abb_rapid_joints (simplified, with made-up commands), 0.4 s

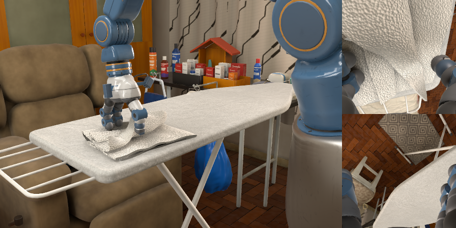R joints -23 35 6 101 -25 57 -46, 439 3 1092, 0 0 -100, 0 100 0, 115, tips 0 -72 116, 15 70 117, -15 70 117. L joints 34 31 -22 103 -4 41 -7, 284 510 931, -12 -10 -99, -74 -65 16, 89, tips 0 52 116, 15 -60 112, -15 -58 114. Torso joints 246. Camera -496 401 1179, 96 0 -28, 0 -100 -1
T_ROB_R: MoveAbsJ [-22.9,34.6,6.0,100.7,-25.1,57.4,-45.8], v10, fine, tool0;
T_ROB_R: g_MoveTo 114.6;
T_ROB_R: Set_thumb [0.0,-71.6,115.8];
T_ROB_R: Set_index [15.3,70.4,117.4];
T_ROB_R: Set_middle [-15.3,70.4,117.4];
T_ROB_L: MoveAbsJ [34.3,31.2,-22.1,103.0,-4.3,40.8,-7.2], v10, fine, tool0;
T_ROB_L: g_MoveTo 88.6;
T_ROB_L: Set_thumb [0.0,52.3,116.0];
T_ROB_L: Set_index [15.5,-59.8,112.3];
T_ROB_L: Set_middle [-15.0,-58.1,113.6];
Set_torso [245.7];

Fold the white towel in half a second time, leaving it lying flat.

T_ROB_L: MoveAbsJ [34.3,32.0,-22.2,100.8,-4.3,45.8,-7.2], v30, fine, tool0;
T_ROB_L: g_MoveTo 79.2;
T_ROB_L: Set_thumb [0.0,52.7,115.5];
T_ROB_L: Set_index [15.4,-49.2,118.2];
T_ROB_L: Set_middle [-14.9,-51.0,117.0];
